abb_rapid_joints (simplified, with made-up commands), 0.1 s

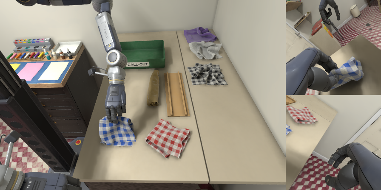R joints 96 101 -143 103 57 9 40, 350 -437 117, 10 13 -99, 99 -2 10, 26, tips 15 26 124, 24 67 126, 6 67 125, -10 40 66, -21 39 60. L joints 3 77 -119 68 -30 19 105, 434 -163 88, 0 -24 -97, 1 97 -24, 0, tips 15 -41 123, 23 -57 125, 5 -55 125, -10 -43 55, -22 -42 51. Torso joints 783. Base. Camera 602 -599 641, -8 71 -70, 100 4 -7
T_ROB_R: MoveAbsJ [95.9,101.1,-143.1,103.0,56.8,8.6,40.1], v10, fine, tool0;
T_ROB_R: g_MoveTo 25.9;
T_ROB_R: Set_thumb [15.0,26.3,124.4];
T_ROB_R: Set_index [24.1,67.1,125.6];
T_ROB_R: Set_middle [6.1,67.3,125.4];
T_ROB_R: Set_ring [-9.9,40.5,66.2];
T_ROB_R: Set_little [-21.4,39.0,59.7];
T_ROB_L: MoveAbsJ [3.1,76.8,-119.2,67.7,-30.3,19.0,105.3], v10, fine, tool0;
T_ROB_L: g_MoveTo 0.1;
T_ROB_L: Set_thumb [15.5,-40.9,123.1];
T_ROB_L: Set_index [23.0,-56.6,125.2];
T_ROB_L: Set_middle [5.3,-55.3,124.8];
T_ROB_L: Set_ring [-10.0,-42.7,55.5];
T_ROB_L: Set_little [-22.0,-42.2,50.9];
Set_torso [782.8];
Set_base [0.0,0.0,0.0];

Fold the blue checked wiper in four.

T_ROB_R: g_MoveTo 26.1;
T_ROB_R: Set_thumb [14.9,26.4,124.4];
T_ROB_R: Set_index [24.1,67.0,125.6];
T_ROB_R: Set_middle [5.9,67.7,125.6];
T_ROB_R: Set_ring [-9.9,40.6,65.6];
T_ROB_R: Set_little [-21.2,39.0,60.1];
T_ROB_L: MoveAbsJ [6.2,73.2,-116.9,67.4,-31.0,20.2,100.9], v150, fine, tool0;
T_ROB_L: g_MoveTo 0.0;
T_ROB_L: Set_thumb [16.9,-53.5,118.3];
T_ROB_L: Set_index [21.7,-49.9,122.0];
T_ROB_L: Set_middle [5.7,-48.4,121.6];
T_ROB_L: Set_ring [-10.1,-42.9,55.2];
T_ROB_L: Set_little [-21.3,-41.3,51.0];
